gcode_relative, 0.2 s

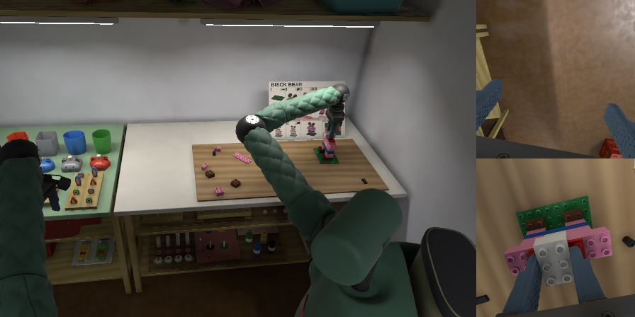R 65 -1038 144, 0 0 -100, 27 -96 0, 30. L 865 -51 326, 0 0 -100, 0 100 0, 110. Base. Camera 268 564 1071, 12 -81 -58, -98 -18 6

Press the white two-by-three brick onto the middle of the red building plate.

T1 G91 G1 X-0.4 Y-1.1 Z-1.5 A0.0 B0.0 C0.0 S0.0
